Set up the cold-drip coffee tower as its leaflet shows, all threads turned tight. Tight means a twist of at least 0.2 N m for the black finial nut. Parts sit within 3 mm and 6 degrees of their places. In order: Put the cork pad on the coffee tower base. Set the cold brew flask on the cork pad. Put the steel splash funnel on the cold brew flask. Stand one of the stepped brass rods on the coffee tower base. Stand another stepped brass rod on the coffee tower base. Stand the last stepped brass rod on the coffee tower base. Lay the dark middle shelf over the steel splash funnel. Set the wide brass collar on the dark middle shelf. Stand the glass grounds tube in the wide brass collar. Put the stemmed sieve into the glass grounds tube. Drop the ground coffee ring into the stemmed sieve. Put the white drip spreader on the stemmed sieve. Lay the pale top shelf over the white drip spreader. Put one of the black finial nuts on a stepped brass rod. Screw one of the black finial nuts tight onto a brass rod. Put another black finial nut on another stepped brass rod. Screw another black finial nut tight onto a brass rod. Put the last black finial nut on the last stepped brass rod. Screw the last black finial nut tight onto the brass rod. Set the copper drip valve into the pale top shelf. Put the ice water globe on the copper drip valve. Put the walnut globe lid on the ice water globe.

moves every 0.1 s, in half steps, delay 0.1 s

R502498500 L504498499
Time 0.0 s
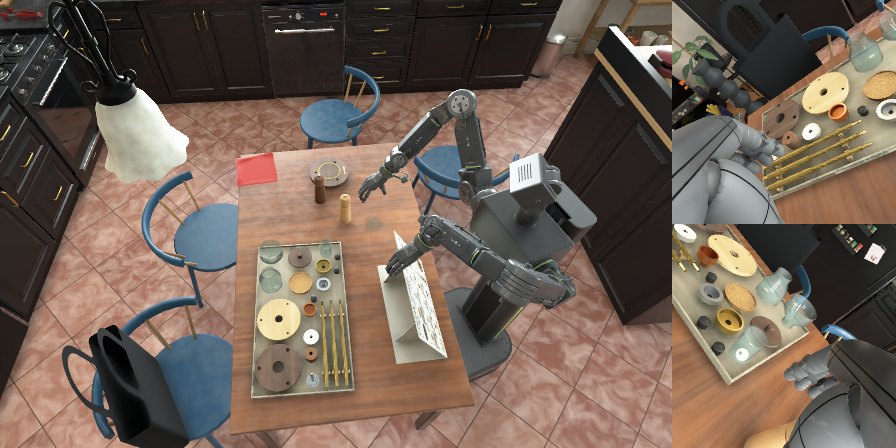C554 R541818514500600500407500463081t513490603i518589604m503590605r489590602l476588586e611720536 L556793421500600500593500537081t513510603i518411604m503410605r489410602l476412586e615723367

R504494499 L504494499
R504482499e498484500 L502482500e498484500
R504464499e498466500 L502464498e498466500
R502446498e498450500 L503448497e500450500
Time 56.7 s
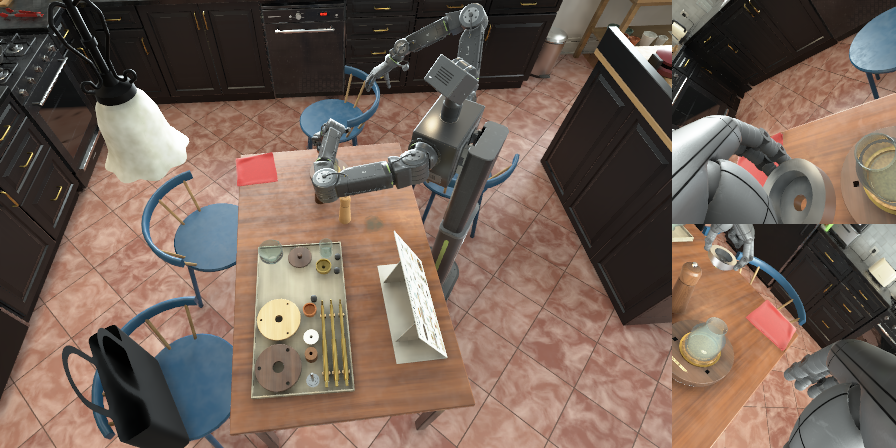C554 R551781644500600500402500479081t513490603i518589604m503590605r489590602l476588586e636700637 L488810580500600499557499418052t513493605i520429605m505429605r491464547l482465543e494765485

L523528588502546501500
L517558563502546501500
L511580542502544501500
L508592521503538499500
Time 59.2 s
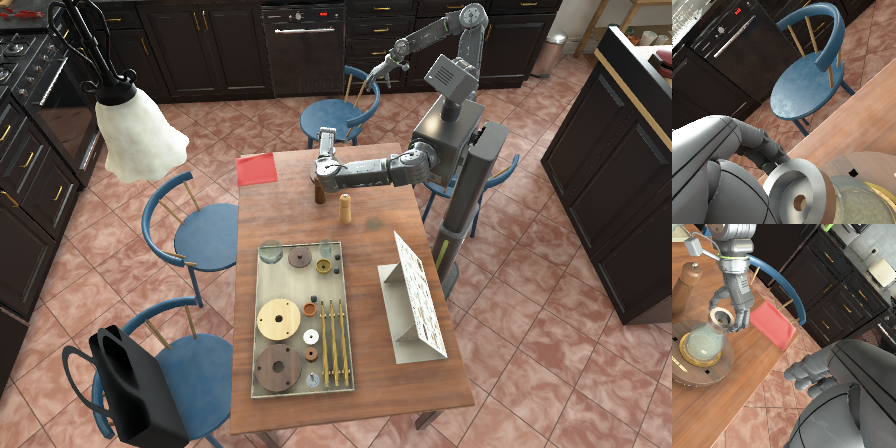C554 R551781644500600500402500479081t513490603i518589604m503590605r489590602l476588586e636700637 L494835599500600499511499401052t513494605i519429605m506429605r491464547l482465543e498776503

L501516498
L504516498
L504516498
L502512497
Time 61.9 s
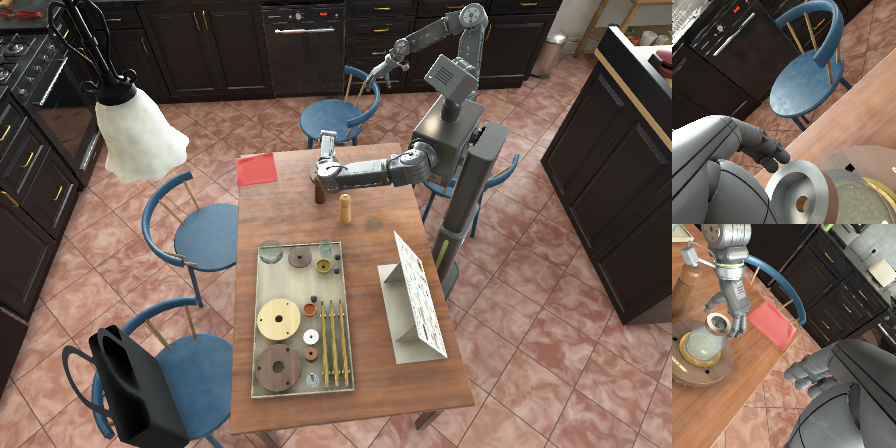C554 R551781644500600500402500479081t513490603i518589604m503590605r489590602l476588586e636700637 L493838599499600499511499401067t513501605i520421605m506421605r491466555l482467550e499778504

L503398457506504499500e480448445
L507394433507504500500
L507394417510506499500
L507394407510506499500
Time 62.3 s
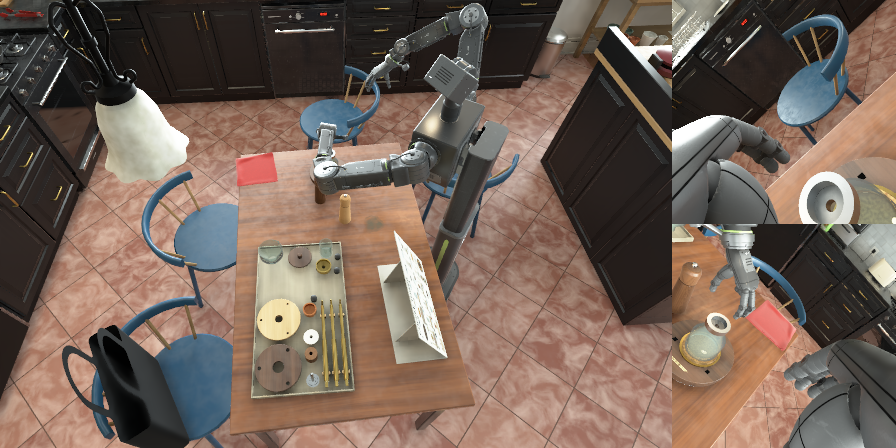C554 R551781644500600500402500479081t513490603i518589604m503590605r489590602l476588586e636700637 L494822594499600502509502400067t513501605i520421605m506421605r491466555l482467550e495770495

L509396404508506498500
L509398404508504498500
L508398405508506498500
L508398405506506499500
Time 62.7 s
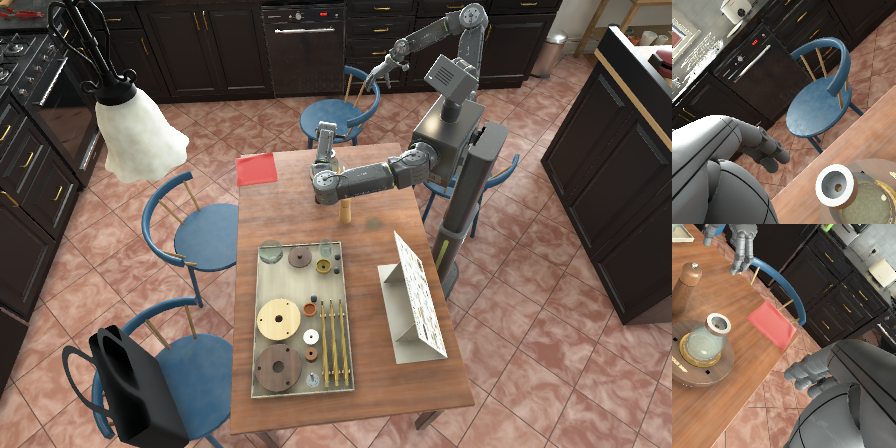C554 R551781644500600500402500479081t513490603i518589604m503590605r489590602l476588586e636700637 L494804578499600509506509401067t513501605i520421605m506421605r491466555l482467550e495763476

L508398405506506499500
L508398405507506500500
L508398405508506498500
L509398404508506498500
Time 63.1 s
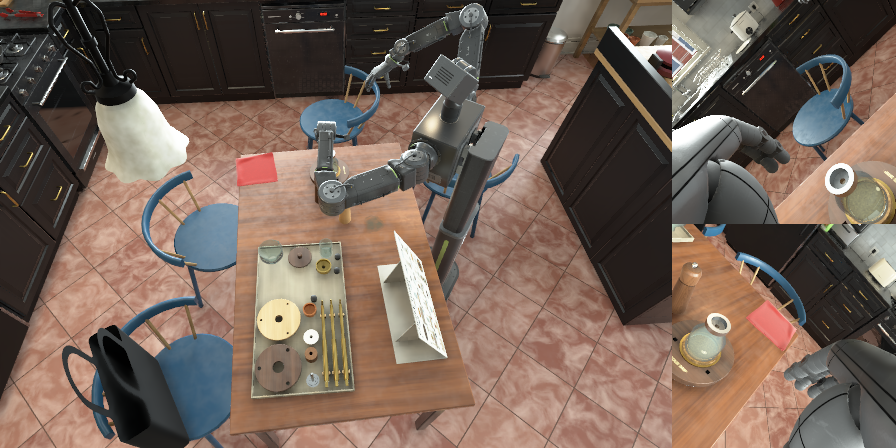C554 R551781644500600500402500479081t513490603i518589604m503590605r489590602l476588586e636700637 L495786562499599514503514401067t513501605i520421605m506421605r491466555l482467550e500756460

L508396405508506498500
L508396405508504498500
L508396405508506498500
L508398405508506498500
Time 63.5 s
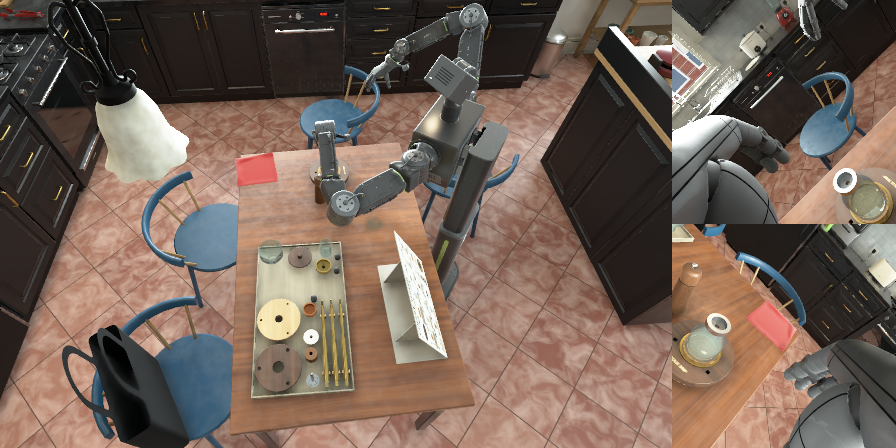C554 R551781644500600500402500479081t513490603i518589604m503590605r489590602l476588586e636700637 L496768546500598519500519402067t513501605i520421605m506421605r491466555l482467550e509751445

L509404411507506500500
L508412420506504499500
L507426433506504499500
L504442448
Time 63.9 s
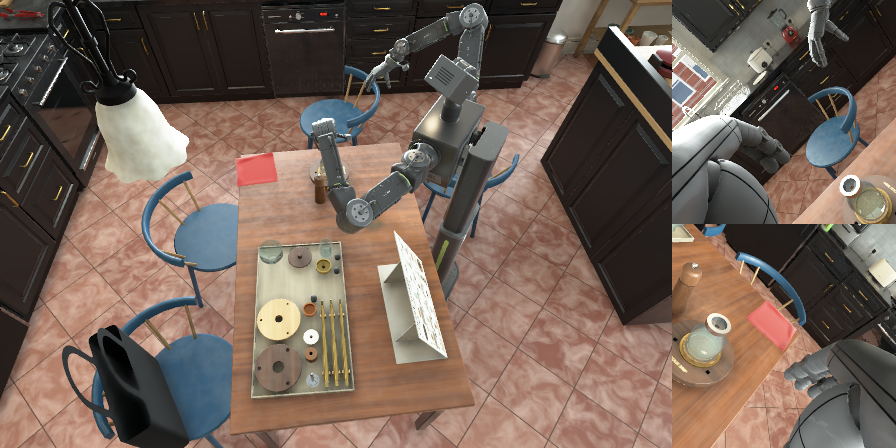C554 R551781644500600500402500479081t513490603i518589604m503590605r489590602l476588586e636700638 L497752531500597524497524403067t513501605i520421605m506421605r491466555l482467550e517748436

L503462466503502499500
L502480482
hold
hold
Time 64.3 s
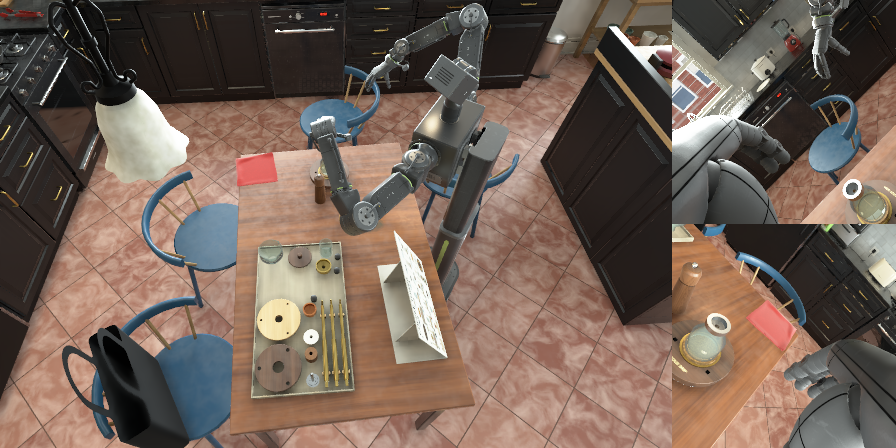C554 R551781644500600500402500479081t513490603i518589604m503590605r489590602l476588586e636700637 L497744524501597526496526403067t513501605i520421605m506421605r491466555l482467550e520747434

L503498499
hold
hold
hold
L504498500
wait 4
L502500501 B500502504
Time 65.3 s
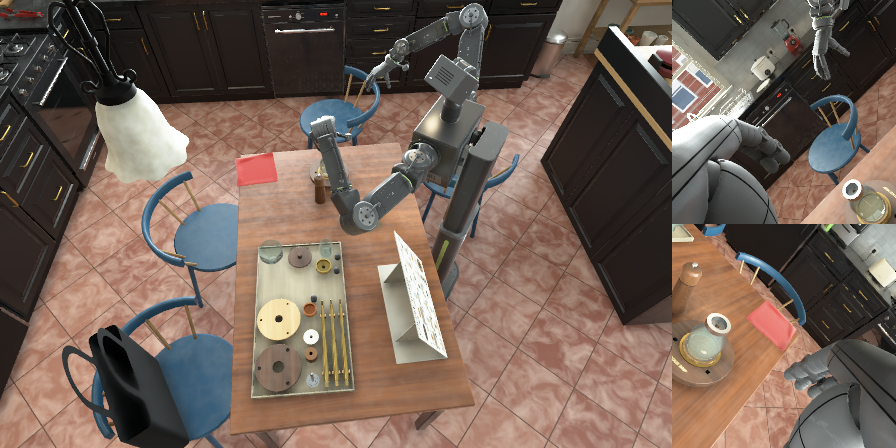C554 R551781644500600500402500479081t513490603i518589604m503590605r489590602l476588586e636700637 L497744524501597526496526403067t513501605i520421605m506421605r491466555l482467550e520747434

B500506511
L501500498 B499510519
B499514527
B499519535
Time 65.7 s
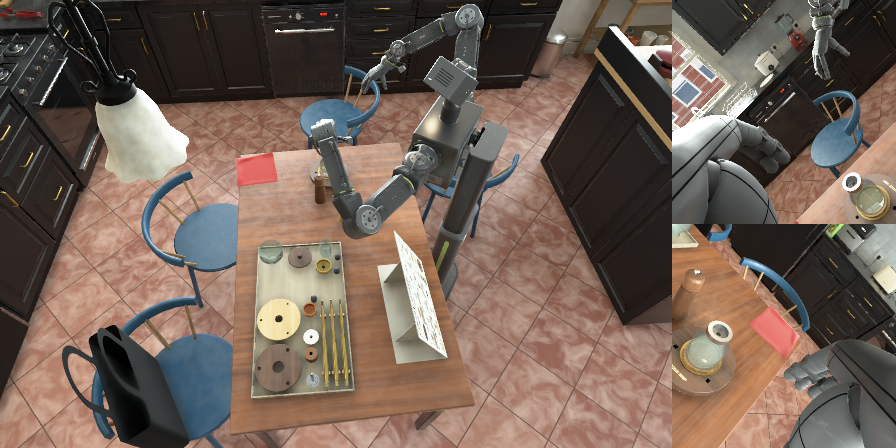C554 R545781639500600500403500475081t513490603i518589604m503590605r489590602l476588586e632700636 L496744518500597525500525403067t513501605i520421605m506421605r491466555l482467550e521747429

B498523543
B497526550
B497529556
B497532561
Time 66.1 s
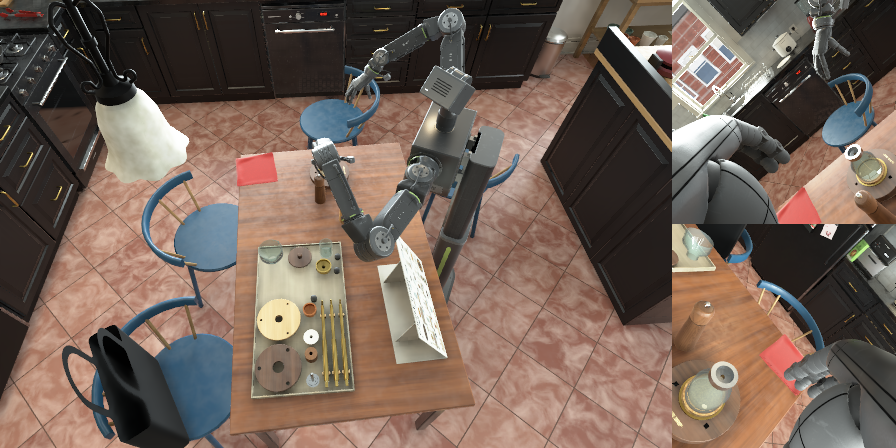C554 R526781620500600500408500462081t513490603i518589604m503590605r489590602l476588586e614700629 L494744492497597525513526404067t513501605i520421605m506421605r491466555l482467550e530747410

B496535567
B496537572
B495539576
B495541579
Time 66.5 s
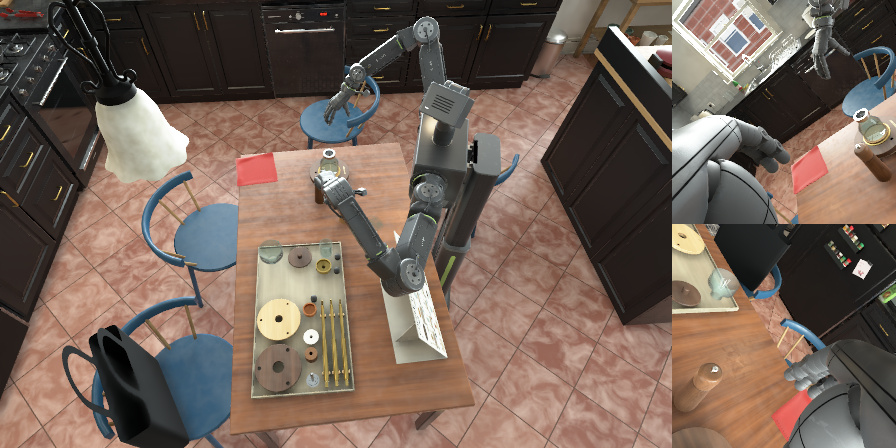C554 R502781586500600500417500444081t513490603i518589604m503590605r489590602l476588586e588700614 L497744455492597524532526409067t513501605i520421605m506421605r491466555l482467550e549747383

B495543581
B495543583
B494544584
B494544584
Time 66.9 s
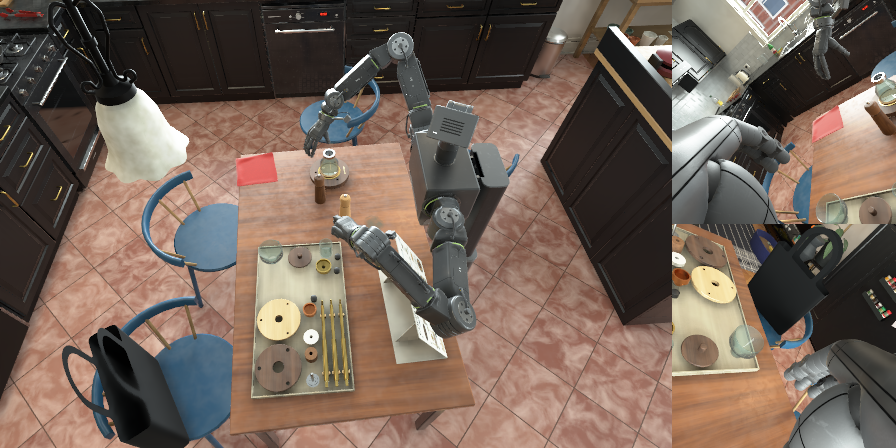C554 R484781540500600500433500425081t513490603i518589604m503590605r489590602l476588586e561700589 L511744411486597522553526419067t513501605i520421605m506421605r491466555l482467550e578747355

B495543583
B495542582
B495541580
B495540577
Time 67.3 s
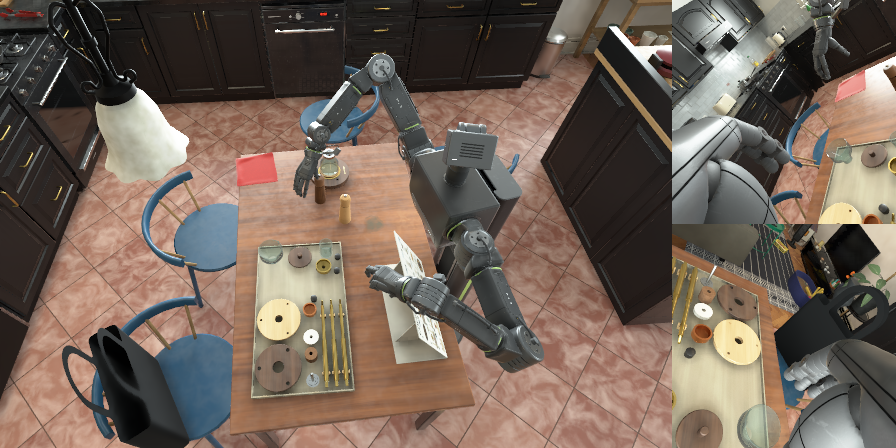C554 R478781490500600500454500411081t513490603i518589604m503590605r489590602l476588586e540700556 L536744372481597518571526435067t513501605i520421605m506421605r491466555l482467550e615747334

B496538573
B496536568
B496533563
B497530557
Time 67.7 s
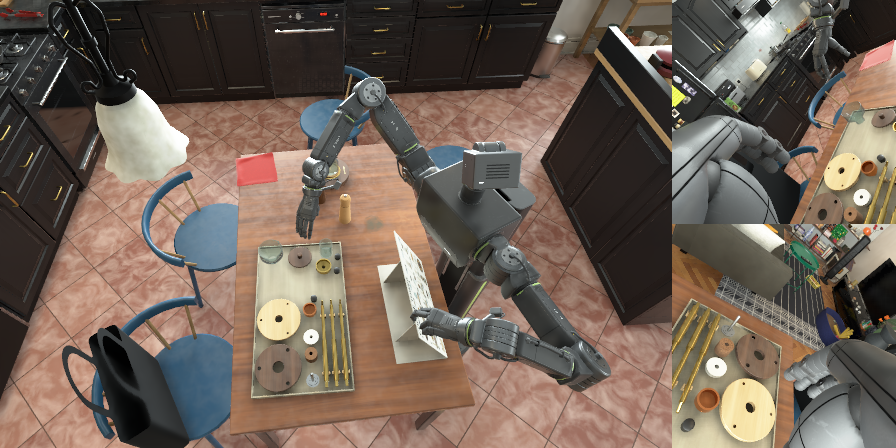C554 R483781447500600500474500404081t513490603i518589604m503590605r489590602l476588586e529700524 L564744345478597513584526452067t513501605i520421605m506421605r491466555l482467550e651747324

B498526551
B498523544
B498519537
B499515529
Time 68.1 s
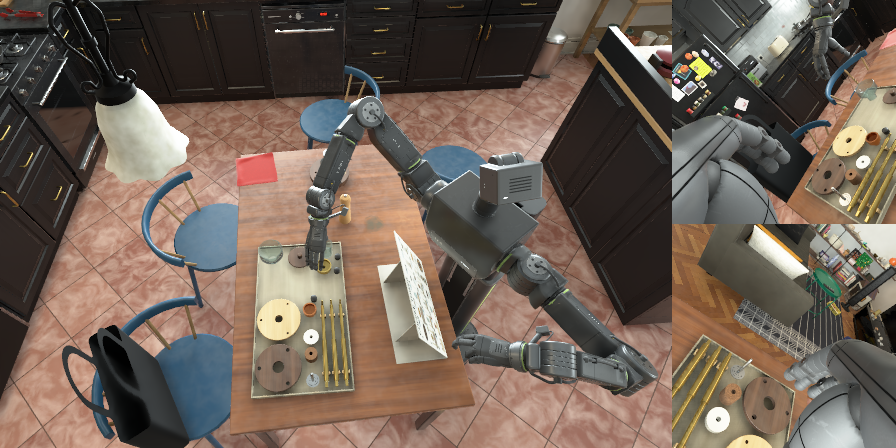C554 R491781419500600500488500401081t513490603i518589604m503590605r489590602l476588586e525700501 L587744330476597510590526464067t513501605i520421605m506421605r491466555l482467550e676747322

B499511521
B500507513
B500503506
hold
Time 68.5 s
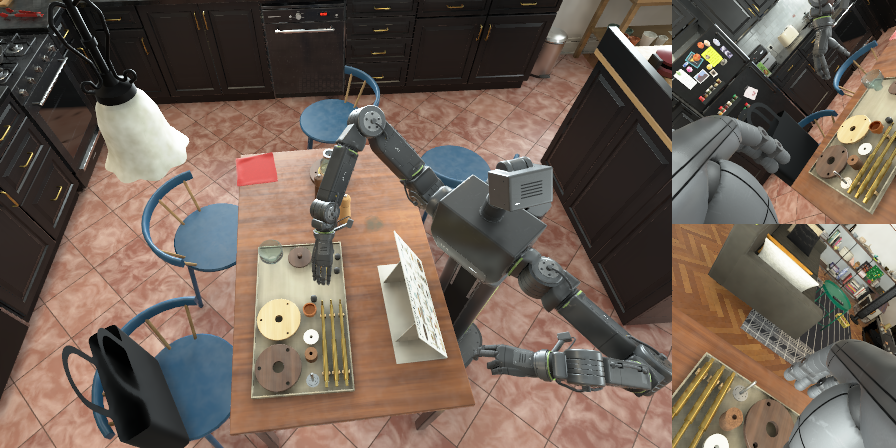C554 R495780409500600500494500400081t513490603i518589604m503590605r489590602l476588586e525700490 L596744325475597508592526470067t513501605i520421605m506421605r491466555l482467550e688747322

hold
hold
hold
hold
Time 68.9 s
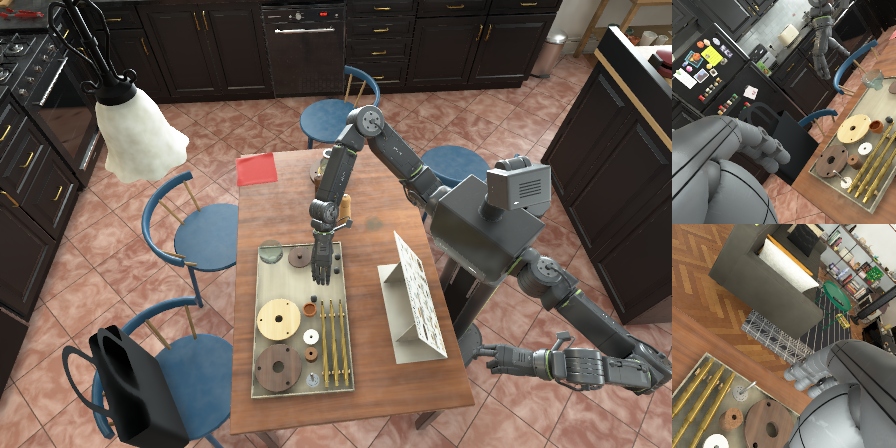C554 R495781409500600500494500400081t513490603i518589604m503590605r489590602l476588586e525700490 L595744325476597508592526470067t513501605i520421605m506421605r491466555l482467550e688747322

hold
hold
hold
E495500
E479500
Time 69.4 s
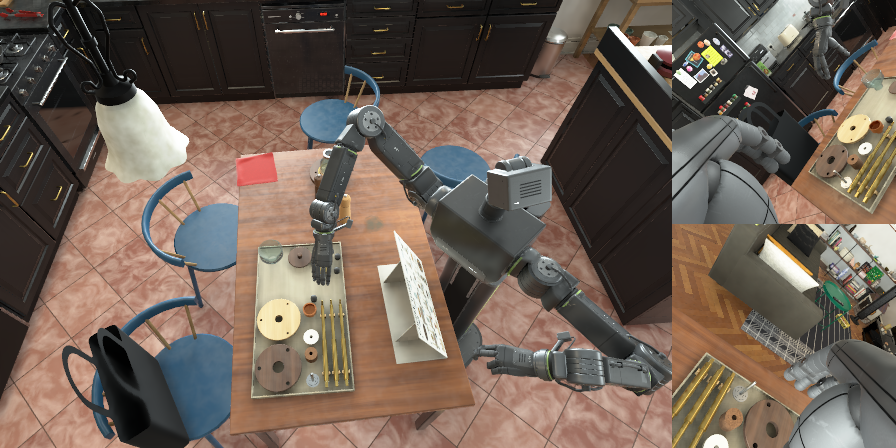C554 R495781409500600500494500400081t513490603i518589604m503590605r489590602l476588586e525700490 L596744325476597508592526470067t513501605i520421605m506421605r491466555l482467550e688747322

E454500
E425500
E397500
E372500
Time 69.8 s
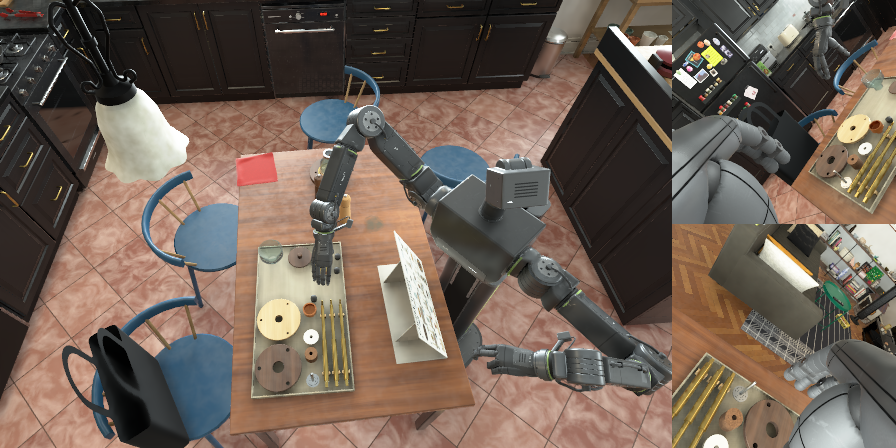C554 R495781409500600500494500400081t513490603i518589604m503590605r489590602l476588586e525700490 L596744325476597508592526470067t513501605i520421605m506421605r491466555l482467550e688747322

E352500
E338500
E330500
E328500
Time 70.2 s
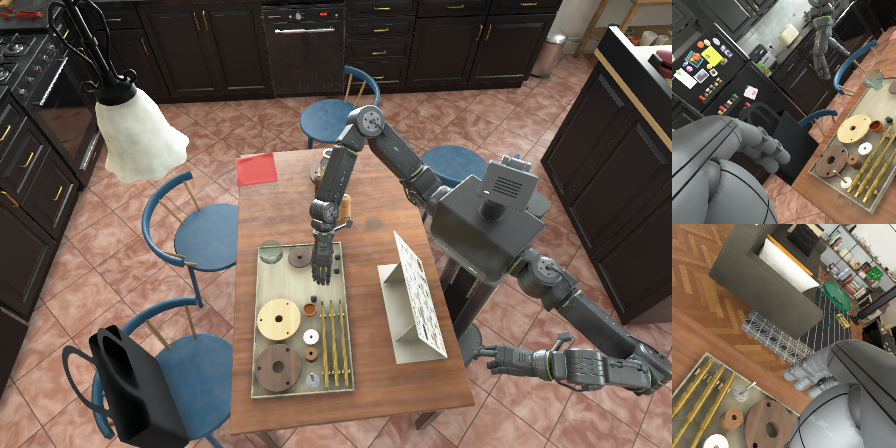C554 R495781409500600500494500400081t513490603i518589604m503590605r489590602l476588586e525700490 L596744325476597508592526470067t513501605i520421605m506421605r491466555l482467550e688747322

E333500
E344500
E362500
E385500
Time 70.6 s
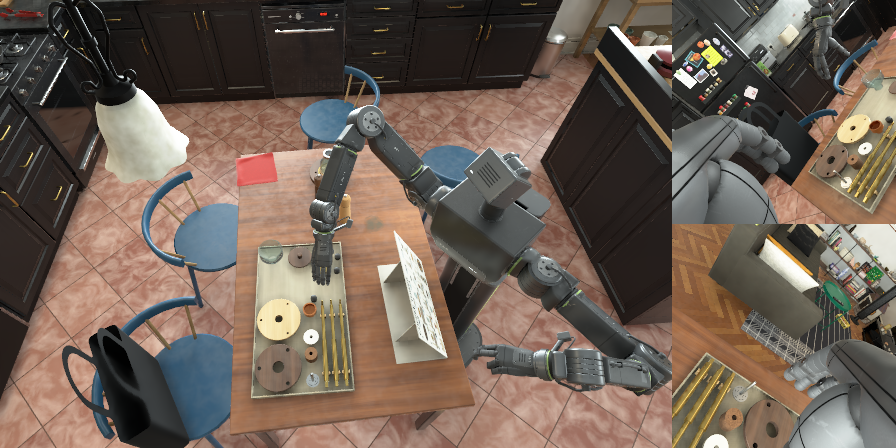C554 R495781409500600500494500400081t513490603i518589604m503590605r489590602l476588586e525700490 L596744325476597508592526470067t513501605i520421605m506421605r491466555l482467550e688747322

E412500
E442500
hold
hold
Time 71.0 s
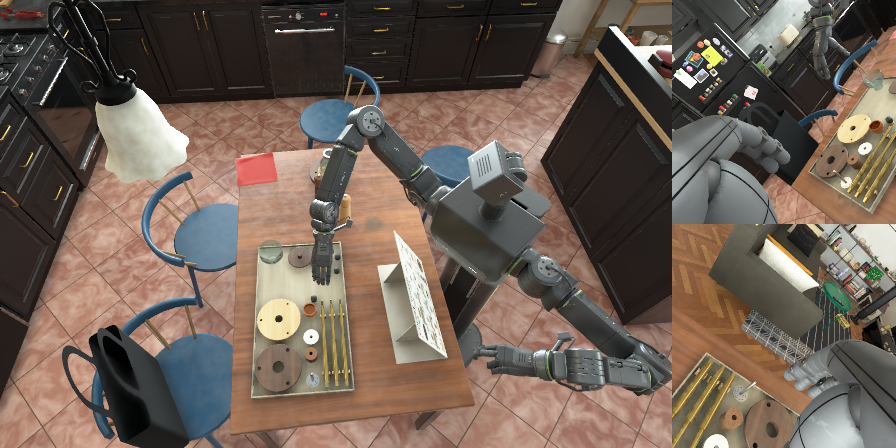C554 R495781409500600500494500400081t513490603i518589604m503590605r489590602l476588586e525700490 L596744325476597508592526470067t513501605i520421605m506421605r491466555l482467550e688747322

hold
hold
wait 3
R513498529496496502500t500505501i500495501m500494500r500495500l500496502
R524500556495492507500t500511501i500489501m500489500r500489500l500492504
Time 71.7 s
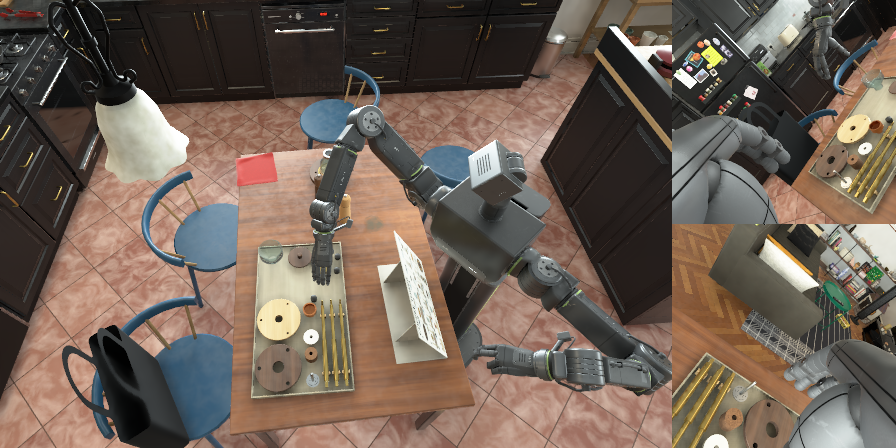C554 R495781409500600500494500400081t513490603i518589604m503590605r489590602l476588586e525700490 L596744325476597508592526470067t513501605i520421605m506421605r491466555l482467550e688747322

R537500591491486511500i500488501m500488500r500488500l500492504
R547500612489484513500t500512500i500488500m500488500r500488500l500494503
R554504623487480513500t500512500i500489500m500488500r500488500l501493503
R554516621485478513500t500513500i500489500m500488500r500488500l501491502
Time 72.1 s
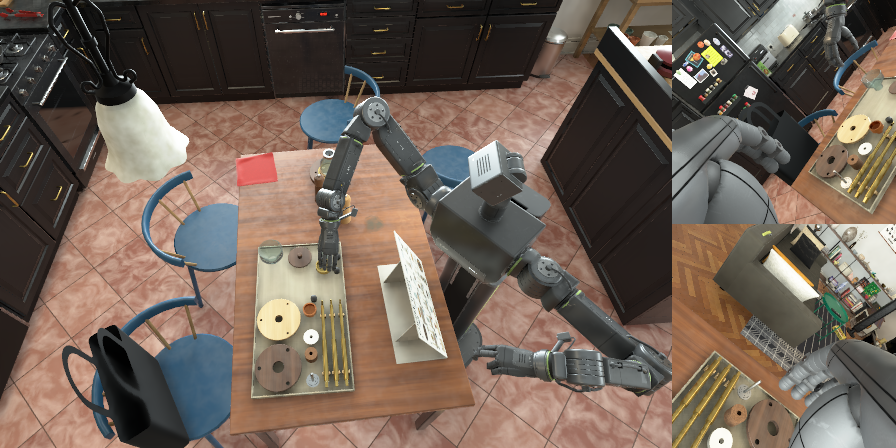C554 R500781422494600495500495400063t513501604i518576606m503577605r490577602l476580590e532704505 L596744325476597508592526470067t513501605i520421605m506421605r491466555l482467550e688747322

R548546604485474513500t500513500i500489500m500488500r500488500l500489501
R540578580483470514500t500508500l500491500
R524606544483468512500t501510499i500495499m500498499r500495500l500492500
R511624513485470512500t500499500i500497500m500498500l500499500
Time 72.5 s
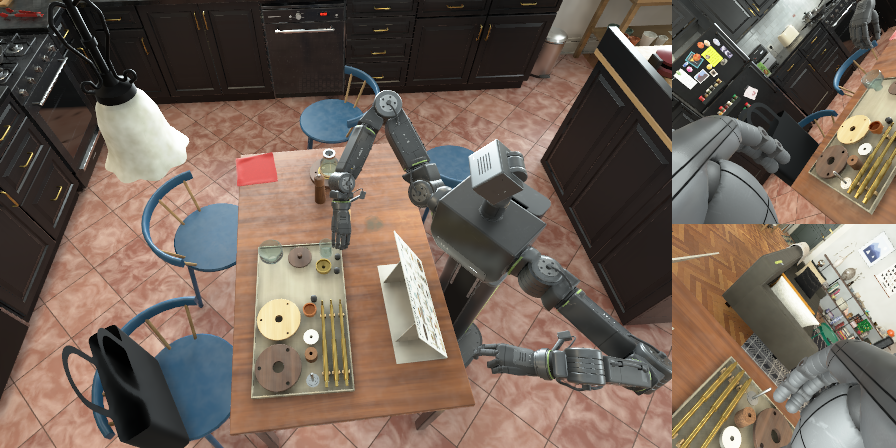C554 R508787440487598483515485402035t513516605i518563606m503563605r490563602l477568592e544717526 L596744325475597508592526470067t513501605i520421605m506421605r491466555l482467550e688747322

R499632492489472509500t500503500i500497500m500497500r500497500l500496500
R496632484493472507500t500511498i500493499m500496500l500496500
R496632482496472504500t500501500i500498500m500499500l500499500
R496630482498470504500t500507498i500495499m500497499l500498500
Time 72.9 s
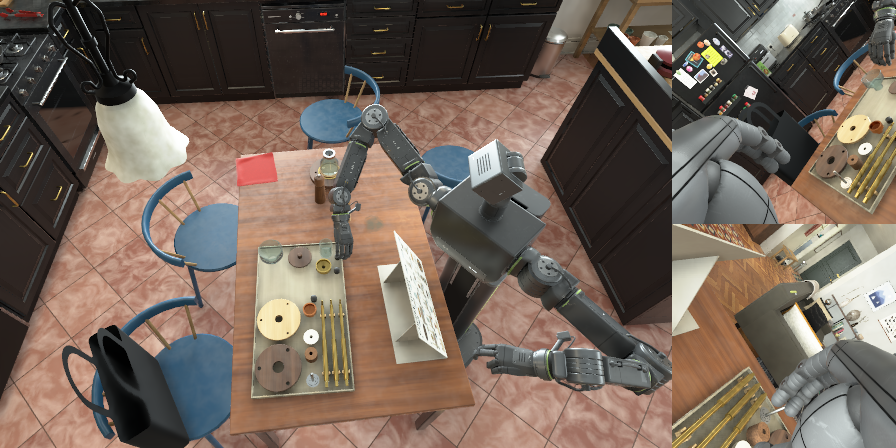C554 R508809440485595472533478408026t513520604i518558605m503560605r490560602l477563592e536734528 L595744325476597508592526470067t513501605i520421605m506421605r491466555l482467550e688747322

R496630482500470504500t500496501i500502501m500499500
R496630482500470504500
R498628476498468504500
R497626468498464504500
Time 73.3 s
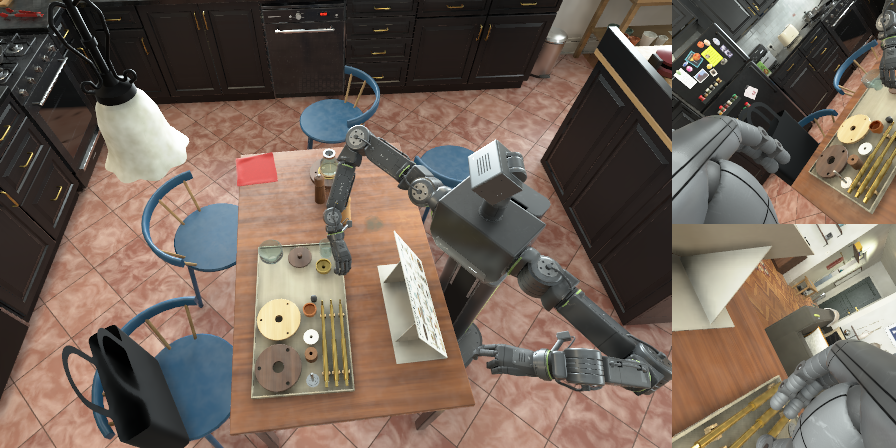C554 R507832436489594469550478416023t513522604i518557605m503558605r490559602l477561592e524751521 L595744325476597508592526470067t513501605i520421605m506421605r491466555l482467550e688747322

R497616452499460506500t500499500
R498602438499458506500e459600412
R500578420501456506500e460586399
R503556407505456508500e463572393
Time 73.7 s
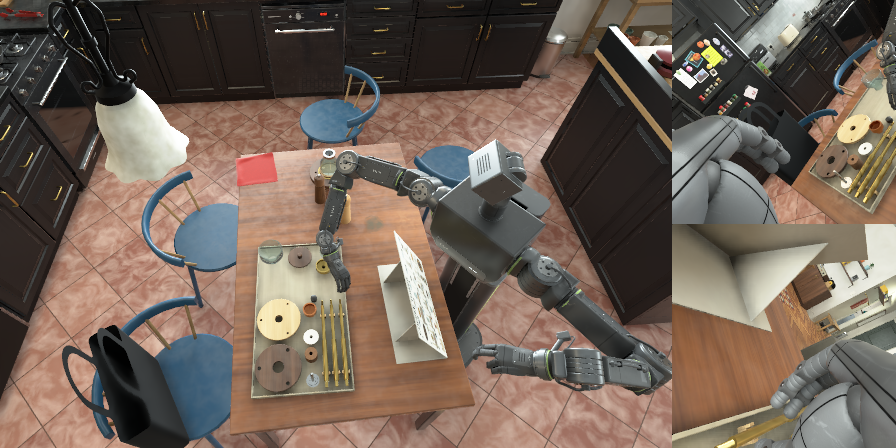C554 R507853429495594465568478431025t513520604i518558606m503558605r490559602l477561592e516770509 L595744325476597508592526470067t513501605i520421605m506421605r491466555l482467550e688747322

R506530397509456509500
R507512391513458509500
R507492383513458511500
R508480377513460511500
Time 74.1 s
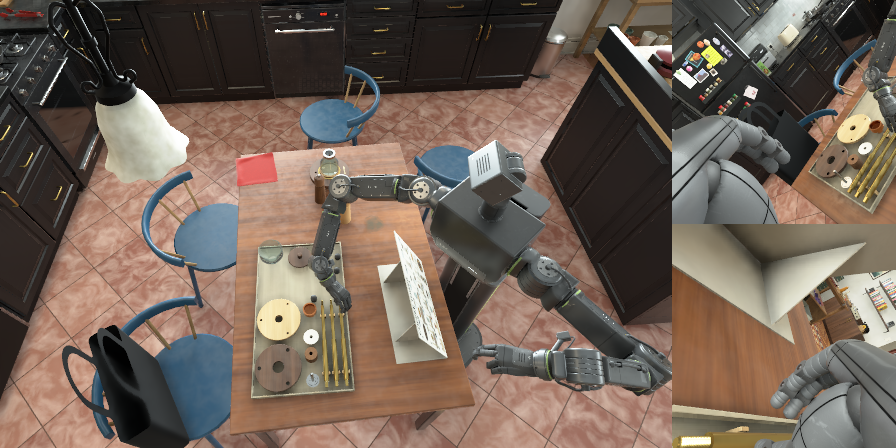C554 R507861411501595468585483451025t513520604i518558606m503558605r490559602l477561592e510781490 L595744325476597508592526470067t513501605i520421605m506421605r491466555l482467550e688747322

R510472372513460511500
R512470374513460513500
R511472382512458515500
R510480399512458515500
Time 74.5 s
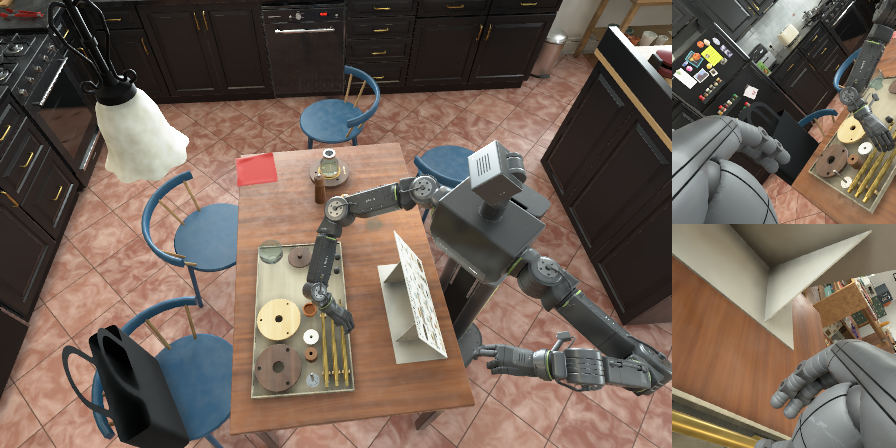C554 R508858390502597476596491473025t513520604i518558606m503558605r490559602l477561592e506783466 L596744325476597508592526470067t513501605i520421605m506421605r491466555l482467550e688747322

R507498431512460515500
R505514465509464513500
R502528498507472511500e517496444
R500528516505478508500e509496469
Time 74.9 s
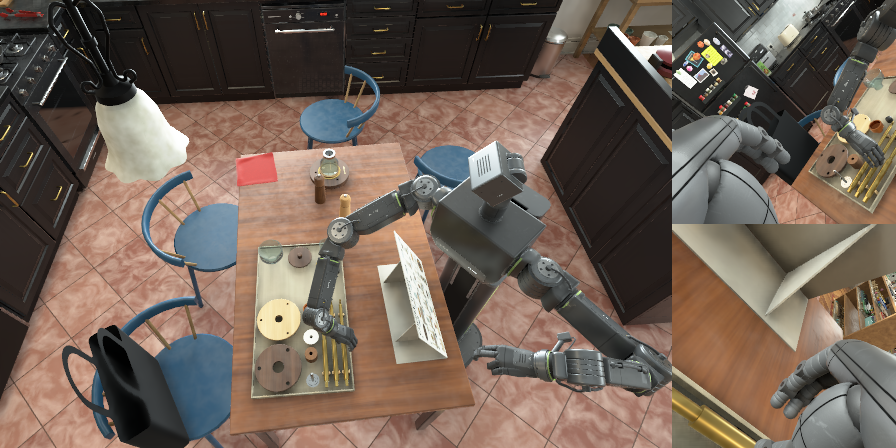C554 R509857376499599484600500497025t513520604i518558606m503558605r490559602l477561592e509783444 L596744325476597508592526470067t513501605i520421605m506421605r491466555l482467550e688747322

R498522518503486506500e504496483
hold
hold
hold
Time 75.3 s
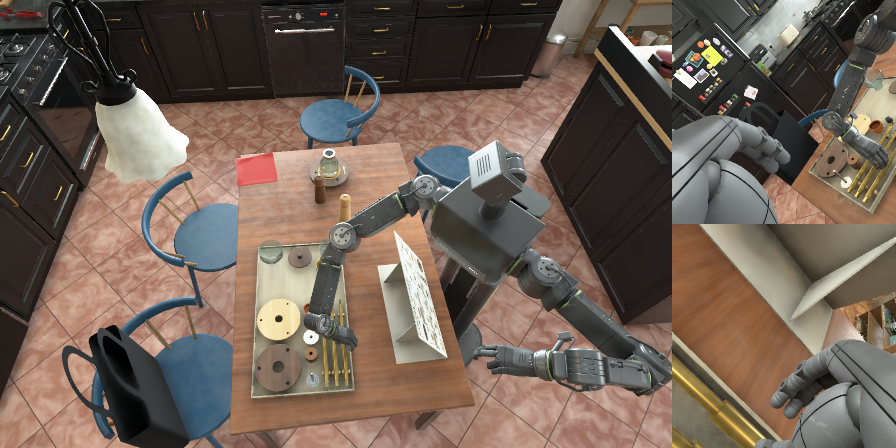C554 R509861378497599486600504507025t513520604i518558606m503558605r490559602l477561592e510782440 L596744325476597508592526470067t513501605i520421605m506421605r491466555l482467550e688747322

hold
hold
R500498504
R499498506
hold
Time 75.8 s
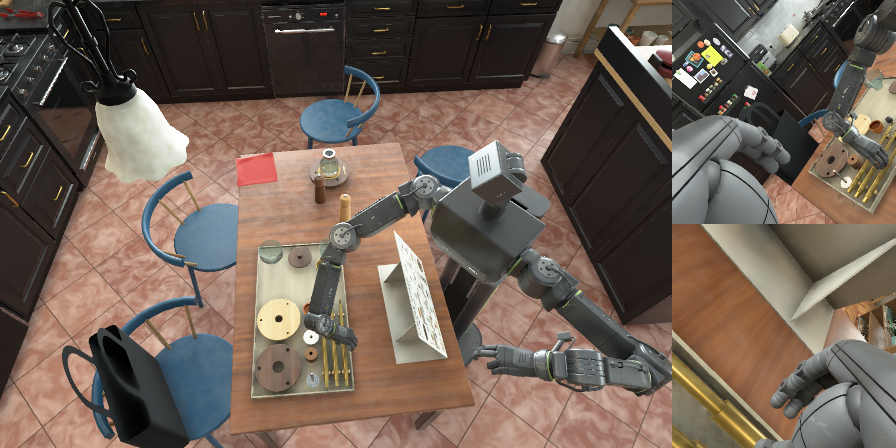C554 R509861378497599486600504507025t513520604i518558606m503558605r490559602l477561592e510782440 L596744325476597508592526470067t513501605i520421605m506421605r491466555l482467550e688747322

hold
hold
R504516502500500504500
R508532501499502508500
R508542501
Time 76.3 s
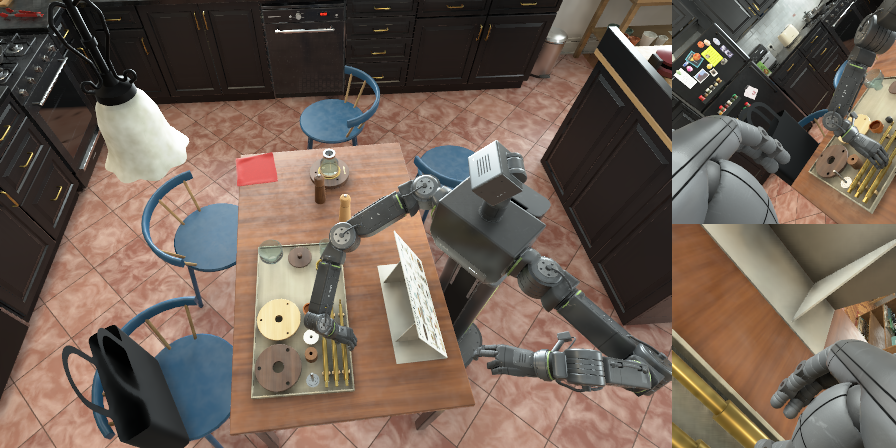C554 R509862378496599486600505507025t513520604i518558606m503558605r490559602l477561592e510782440 L596744325476597508592526470067t513501605i520421605m506421605r491466555l482467550e688747322

R504542502
R500538504500500502500
R498530502
R498518502
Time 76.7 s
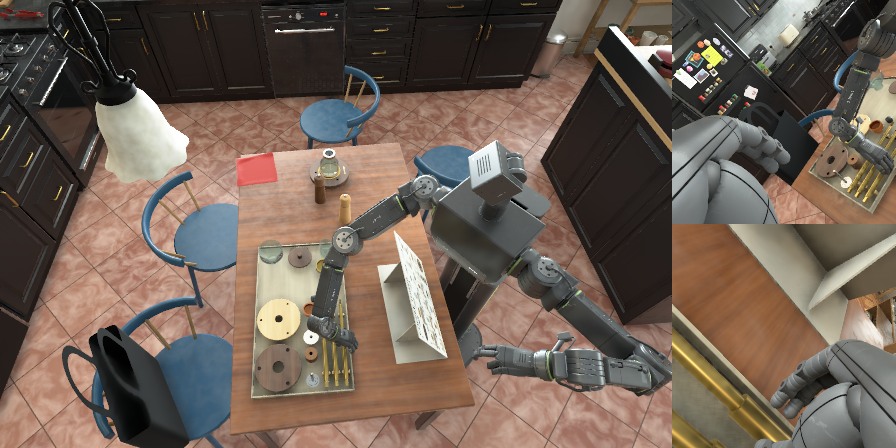C554 R509869378493599485599508506025t513520604i518558606m503558605r490559602l477561592e513786438 L596744325476597508592526470067t513501605i520421605m506421605r491466555l482467550e688747322

R500508502
Ri500502500
hold
Ri500503500
Rt500502500i500498500m500498500r500497500l500497500
Rt500505500i500496500m500496500r500495500l500495500
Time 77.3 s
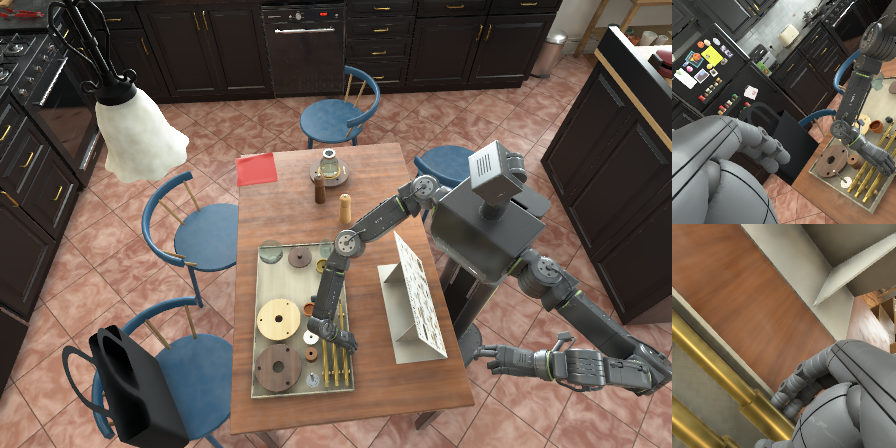C554 R509871378493599486599508506025t513520604i517556605m503558605r490559602l477561592e514787437 L596744325476597508592526470067t513501605i520421605m506421605r491466555l482467550e688747322

Rm500496500r500495500
Rt500504500i500496500m500496500r500495500l500495500
Rt500499500i500496500m500495500r500495500l500495500
Ri500501500r500495500l500494500
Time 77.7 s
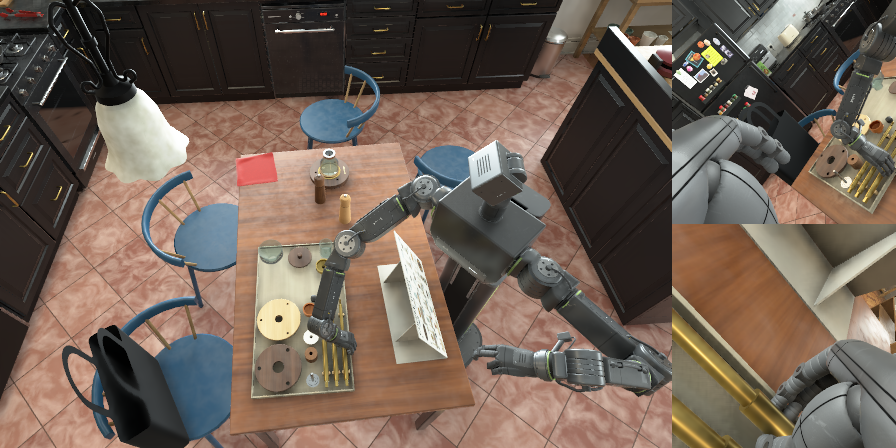C554 R509872378493599486599508506017t513524605i517553605m503554605r490554602l477556592e514787437 L596744325476597508592526470067t513501605i520421605m506421605r491466555l482467550e688747322

Rr500499500l500494500
Rt500509498i500497499m500500499r500498499l500497500
Rt501515496i500492498m500498498r500497499
Rt502519494i500490497m500496498
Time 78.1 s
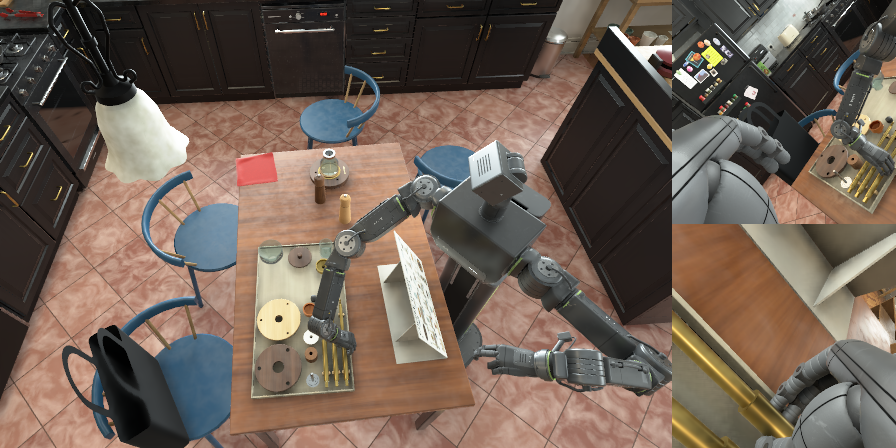C554 R509872378493599486599508507017t513523604i517553605m503552605r489552603l476549592e514787437 L596744325475597508592526470067t513501605i520421605m506421605r491466555l482467550e688747322

Rm500495498
Rr501495498
Rt501516495i499491497
hold
Rr500496499
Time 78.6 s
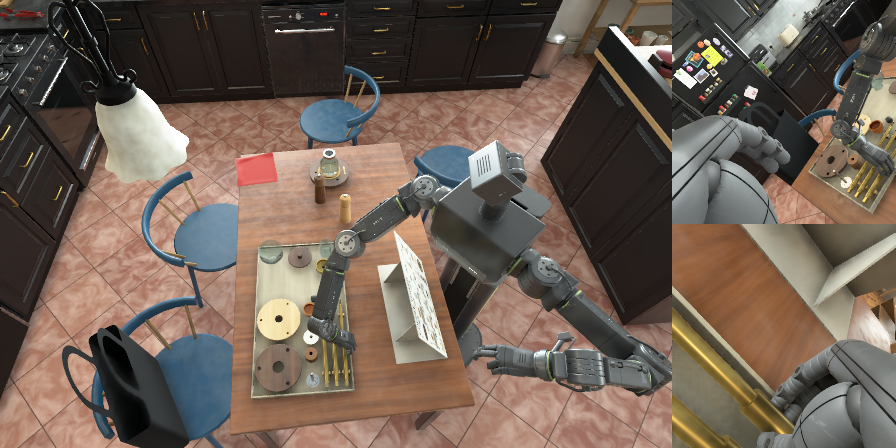C554 R509872378493599486599508507014t513525604i518552605m503552605r490551602l477549592e514787437 L596744325476597508592526470067t513501605i520421605m506421605r491466555l482467550e688747322

hold
R500494502
R500474502
R500454502
R500442502502508496500
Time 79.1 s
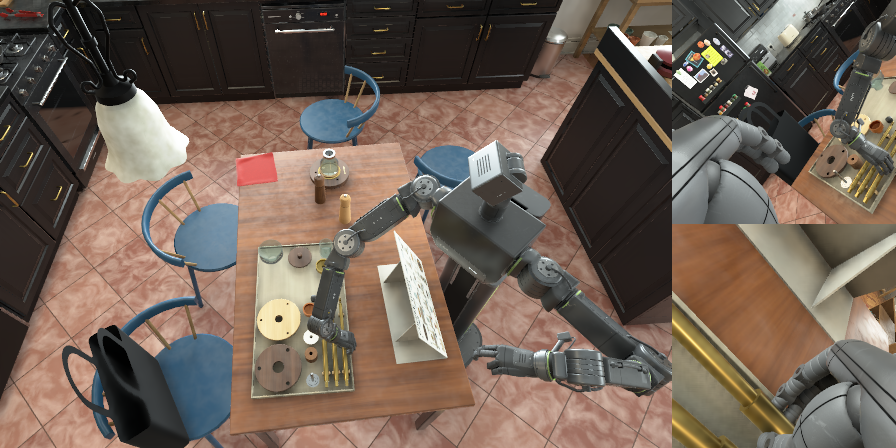C554 R509869378493599486599508507014t513525604i517551605m503552605r489551603l477549592e513787438 L596744325476597508592526470067t513501605i520421605m506421605r491466555l482467550e688747322

R502444502505516489500
R504446498509524485500
R505448493512532481500
R509448489514536479500
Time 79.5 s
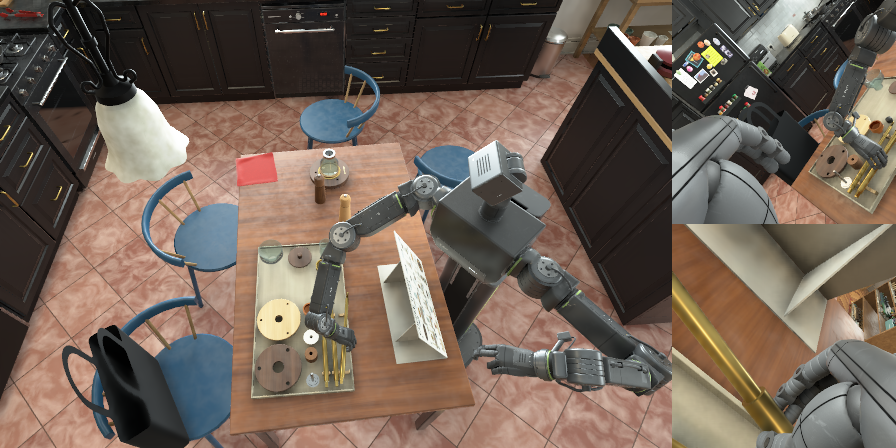C554 R509860377497599490600503497014t514526604i517552605m503552605r489550602l477549592e510782441 L596744325476597508592526470067t513501605i520421605m506421605r491466555l482467550e689747322

R513452487514538477500
R516454482514538477500
R520456480514538477500
R524456478516536476500
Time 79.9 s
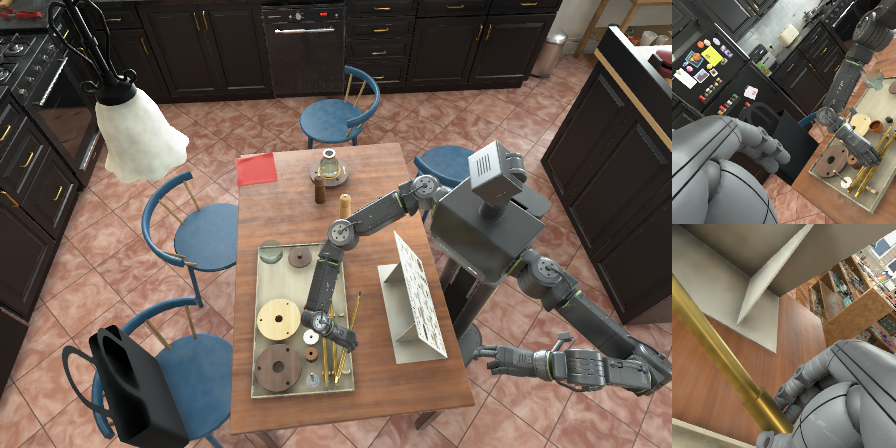C554 R512852375509600497596490474014t514526604i517552605m503552605r489550602l477549592e509780442 L596744325476597508592526470067t513501605i520421605m506421605r491466555l482467550e688747322

R526456475516536478500
R526456473516536478500
R524458474518536478500
R526458475518536478500
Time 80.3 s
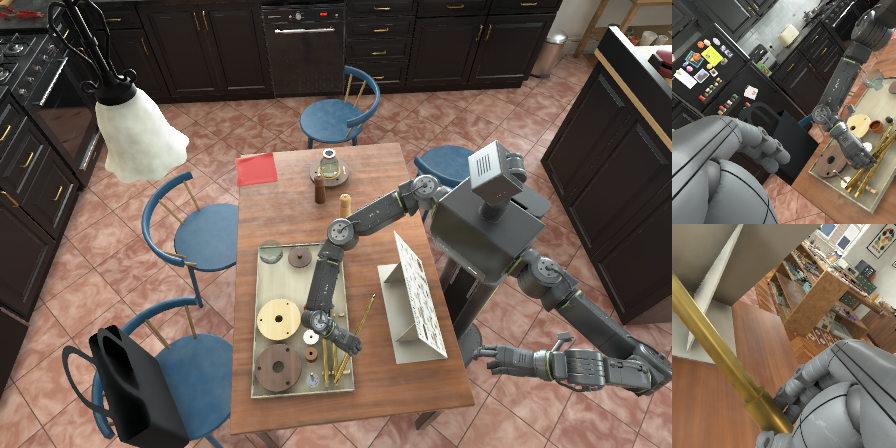C554 R516845370523597504586482452014t514526604i517552605m503552605r489549602l477549592e508779441 L596744325476597508592526470067t513501605i520421605m506421605r491466555l482467550e689747322

R526458475518536478500t499517495i500490497
R524456476518538478500
R524456476518536478500
R524452476518536476500
